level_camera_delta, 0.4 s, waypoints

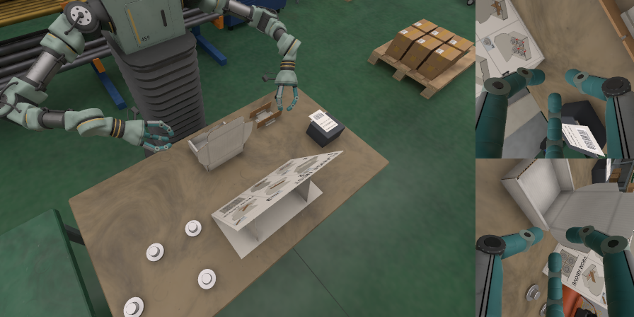R -231 670 485, 80 57 19, 58 -66 -48, 32, tips 0 -24 147, 20 12 147, -21 12 147. L 224 706 693, -3 72 -69, -41 63 67, 28, tips 0 23 147, 19 -11 147, -19 -11 147. Base. Camera 846, 3 85 52, 100 -4 0

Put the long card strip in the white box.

R487507500508493517499t500500500i500500500m500500500 L466545520536499553501t500500500i500500500m500500500 B500500500
